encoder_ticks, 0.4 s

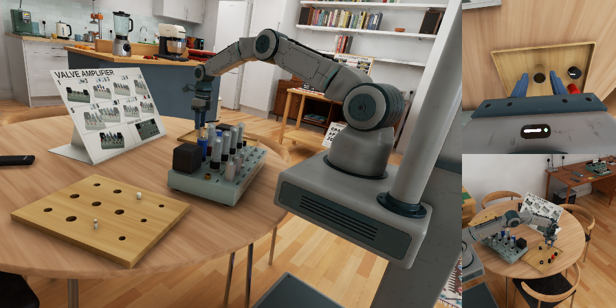R joints 11 68 6 51 -7 62 -25, 742 -105 787, -1 0 -100, 33 -94 0, 44. Torso joints 484. Base. Camera -99 772 1128, 56 -75 -35, -77 -63 13
2178,2820,2121,2624,1973,2755,1760,44,484,0,0,2048

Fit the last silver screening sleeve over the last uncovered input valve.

2177,2836,2120,2624,1972,2739,1760,44,484,0,0,2048
